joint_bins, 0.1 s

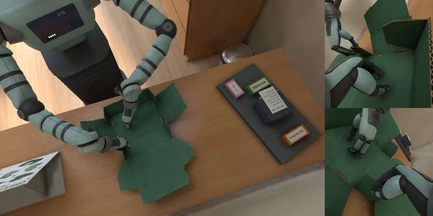R joints 62 17 -32 60 81 -83 -24, 609 -34 63, 16 -13 -98, 21 97 -10, 0, tips 12 33 104, 16 44 105, 4 45 106. L joints 64 44 -75 99 61 -53 50, 496 52 15, 0 0 -100, -72 69 0, 24, tips 14 -21 105, 18 -57 105, 3 -58 105. Torso joints 248. Base. Camera 842 67 983, -31 15 -94, 51 86 -3

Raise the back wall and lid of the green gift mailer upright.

122 131 126 142 119 131 139 0 128 128 128 128 128 128 128 128 128 128 128 128 128 128 128 128 80 128 128 128 128 128 128 128 128 128 128 128 128 128
